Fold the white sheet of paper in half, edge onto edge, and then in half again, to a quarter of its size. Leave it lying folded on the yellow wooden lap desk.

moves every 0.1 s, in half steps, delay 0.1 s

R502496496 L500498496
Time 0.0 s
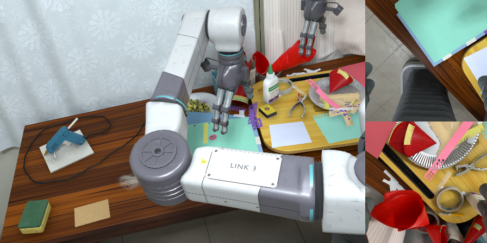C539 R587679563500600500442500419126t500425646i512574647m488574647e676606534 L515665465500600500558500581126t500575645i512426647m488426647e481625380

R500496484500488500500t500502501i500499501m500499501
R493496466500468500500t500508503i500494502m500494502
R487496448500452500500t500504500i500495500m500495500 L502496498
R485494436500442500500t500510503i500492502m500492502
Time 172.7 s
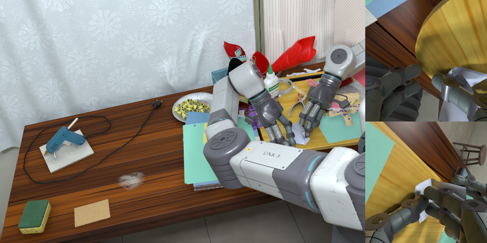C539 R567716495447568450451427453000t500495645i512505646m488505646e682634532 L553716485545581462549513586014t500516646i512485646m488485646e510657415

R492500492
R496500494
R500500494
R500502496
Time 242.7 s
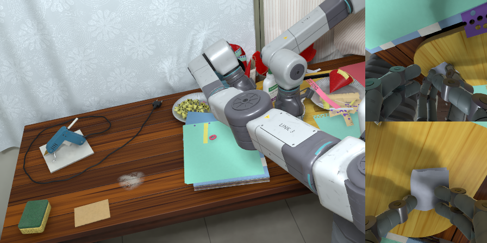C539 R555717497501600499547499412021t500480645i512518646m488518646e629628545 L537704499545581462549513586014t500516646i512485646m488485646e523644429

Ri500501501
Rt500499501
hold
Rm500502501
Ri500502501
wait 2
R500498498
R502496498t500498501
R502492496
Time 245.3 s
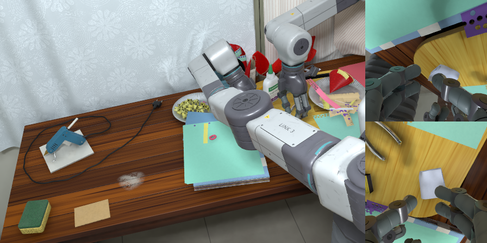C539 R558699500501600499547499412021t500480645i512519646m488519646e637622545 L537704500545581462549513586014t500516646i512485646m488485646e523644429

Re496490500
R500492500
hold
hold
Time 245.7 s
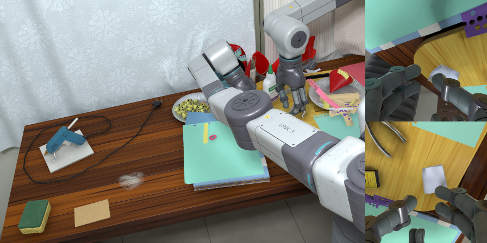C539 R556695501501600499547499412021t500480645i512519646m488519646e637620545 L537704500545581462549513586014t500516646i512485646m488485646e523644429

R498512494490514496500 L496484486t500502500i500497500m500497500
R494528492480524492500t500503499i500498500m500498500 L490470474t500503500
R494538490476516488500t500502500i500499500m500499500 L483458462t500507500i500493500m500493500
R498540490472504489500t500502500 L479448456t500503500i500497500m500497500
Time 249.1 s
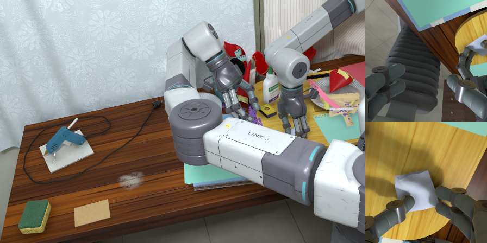C539 R558717495501600496542496409026t500477646i512519647m488519647e631628545 L526679480545581462549513586052t500535646i512466646m488466646e495630407

Rt500509497i500494498m500494498
R502498498502500500500t500509497i500494498m500494498
Rt500505499
Rt500501500i500499500m500499500
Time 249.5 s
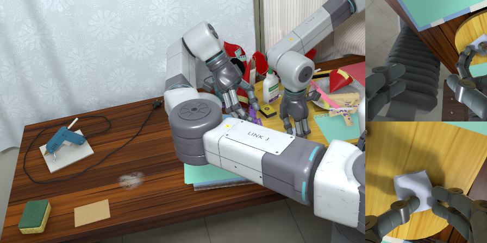C539 R558717495499600502543502410012t500485643i512514645m488514645e630627545 L526679480545581462549513586052t500535646i512466646m488466646e495630407

Rt500499501
Rt500498501i500501501m500501501
R500500498t500497501m500501501
R500504498
R500504498
R500506498m500501501
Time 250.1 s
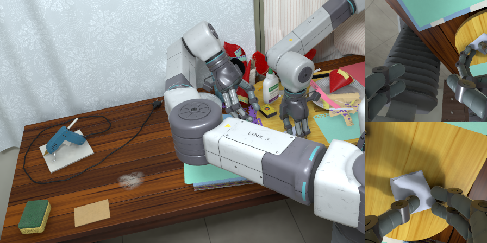C539 R558717494499600502543502410013t500483644i512514646m488514645e630627545 L526679480545581462549513586052t500535646i512466646m488466646e495630407

Ri500501501
Rm500502501
R500504498
Rt500498501
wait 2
R500496498
hold
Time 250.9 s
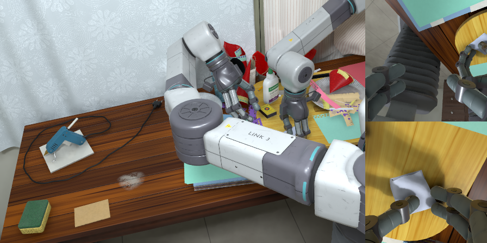C539 R558717494499600502543502410013t500483644i512514646m488513645e630627545 L526679480545581462549513586052t500535646i512466646m488466646e495630407

R500490498
R502480498
R500468498
R498458500
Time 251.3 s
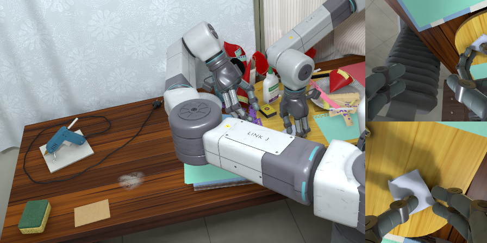C539 R558715495499600502543502410016t500482645i512515647m488515646e631627545 L526679480545581462549513586052t500535646i512466646m488466646e495630407

R494446504t500498500i500504500m500504500
R490442504
R492458502
Ri500502500
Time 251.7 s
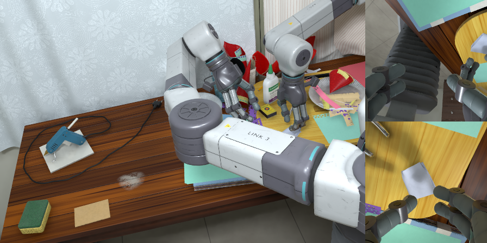C539 R556704496499600502543502410021t500480645i512518647m488518646e633623545 L526679480545581462549513586052t500535646i512466646m488466646e495630407

hold
R500496498
R498480500
R492460502
R492456502
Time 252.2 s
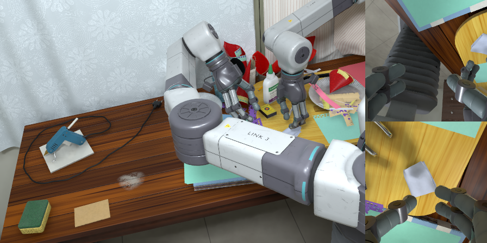C539 R556702496499600502543502410022t500480645i512519647m488519646e633622545 L526679480545581462549513586052t500535646i512466646m488466646e495630407

R494466500502500500500
R496480500
hold
R500496498
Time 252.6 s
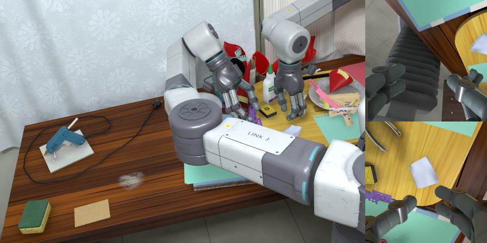C539 R554695497499600502543503410022t500480645i512519647m488519646e633620545 L526679480545581462549513586052t500535646i512466646m488466646e495630407

hold
Rt500498500i500502500m500502500
R504490502t500495500i500506500m500506500
R508482506t500499500i500502500m500502500
R512470512t500494500i500506500m500506500
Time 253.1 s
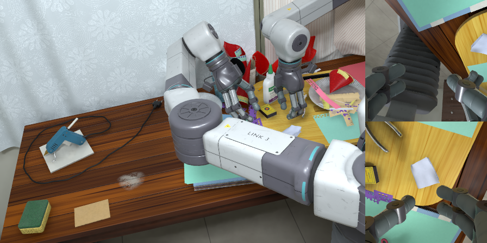C539 R555694498499600502543503410028t500477645i512522647m488522646e633620545 L526679480545581462549513586052t500535646i512466646m488466646e495630407

R514462518t500498500i500502500m500502500
R516458520t500493500i500507500m500507500
R516460518t500497500i500501500m500502500
R512468514t500494500i500506500m500506500
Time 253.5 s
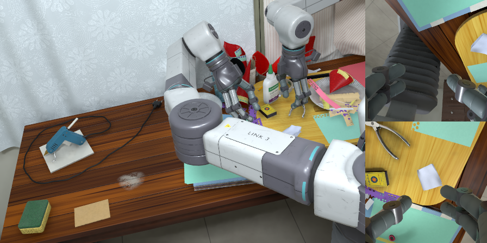C539 R558686502499600502543503410038t500472645i512527647m488527646e639619545 L526679480545581462549513586052t500535646i512466646m488466646e495630407

R508476510t500490500i500510500m500510500
R506484506t500488500i500513500m500513500
hold
Rt500495500
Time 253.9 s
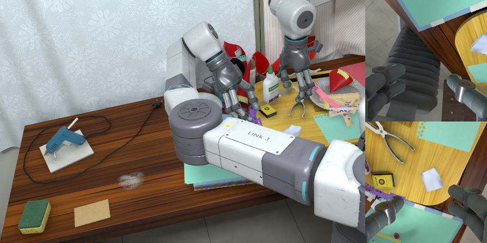C539 R559682504499600502543503410059t500461645i512537647m488537647e644618545 L526679480545581462549513586052t500535646i512466646m488466646e495630407

hold
hold
hold
Ri500501500
